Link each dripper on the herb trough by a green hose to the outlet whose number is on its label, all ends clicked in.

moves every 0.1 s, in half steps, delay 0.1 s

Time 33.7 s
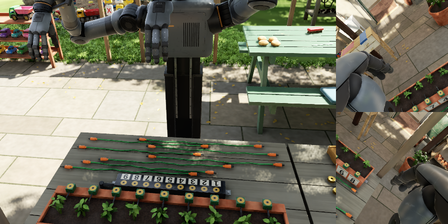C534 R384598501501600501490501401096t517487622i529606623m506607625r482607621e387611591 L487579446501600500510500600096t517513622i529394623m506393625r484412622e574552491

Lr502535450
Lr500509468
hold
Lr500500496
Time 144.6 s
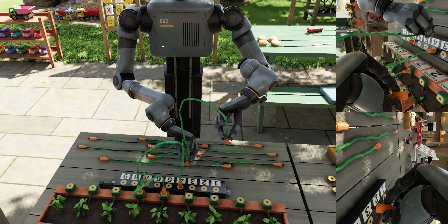C534 R513695452507571430600498508004t516537623i525559625m506556624r486543556e441661557 L543650430481566427594490466003t516463623i525440625m506447624r486457556e600648531

R538510446498500493500e501478428 L563534480512506511500
R518518445499502494500e495476435 L561534480512504509500
R505520448499502494500e492474442 L554530482510504509500
R498516456499502494500e491478452 L545524486509504506500
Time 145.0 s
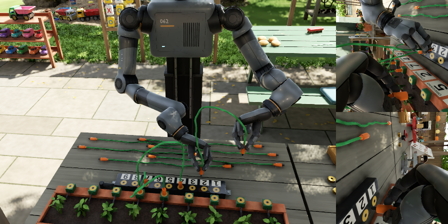C534 R523697441509570430600494507004t515537623i525559625m506556624r486543556e444657542 L557658426473570434593500462003t516463623i525440625m506447624r486457556e602646530

R497512468 L531516491507502504500
R499506485t504524491i499487495m500489495 L517508496503500503500
R499500496t503519493i499489496m500492496
hold
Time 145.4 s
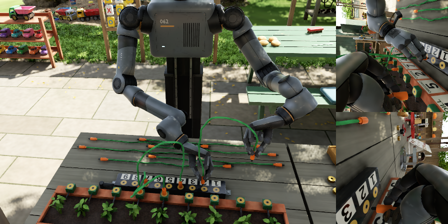C534 R523700434510570429599491506004t515537623i525559625m506556624r486543556e443653535 L564662424469572438592506461003t516463623i525440625m506448624r486457556e603644527

R498500500
Rm500491496
hold
hold
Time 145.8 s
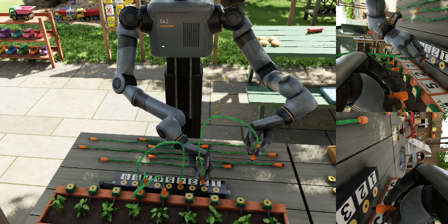C534 R523700434510570429599491506004t515536624i525559625m506556624r486543556e443653535 L564662424469572438592506461003t516463623i525440625m506448624r486457556e603644527

hold
R504504499
R509510496
R509512496
